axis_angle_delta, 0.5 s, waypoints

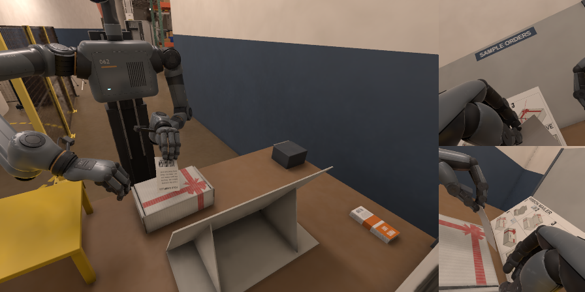R 620 -134 167, 6 33 -94, 53 79 31, 11, tips 17 30 123, 25 58 124, 6 57 125, -13 54 121. L 570 19 200, 76 -23 -61, -64 -15 -75, 0, tips 17 -39 124, 24 -51 124, 6 -49 125, -13 -48 121. Base. Camera 1132 -127 563, -74 46 -50, 52 86 2

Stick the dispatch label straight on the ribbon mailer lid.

right position: 0.1 -0.6 -0.9; rotation: -0.72 -0.62 0.31 8.0; gripper: 0.0; thumb: -0.1 0.9 0.0; index: 0.0 -0.7 0.0; middle: 0.0 -0.5 0.0; ring: 0.0 -0.2 0.0
left position: 0.2 -1.9 -2.1; rotation: 0.85 -0.39 0.35 16.0; thumb: 0.2 -1.8 -0.7; index: 0.0 0.7 -0.3; middle: 0.0 0.7 -0.4; ring: 0.0 0.0 0.0
base: 0.0 0.0 0.0
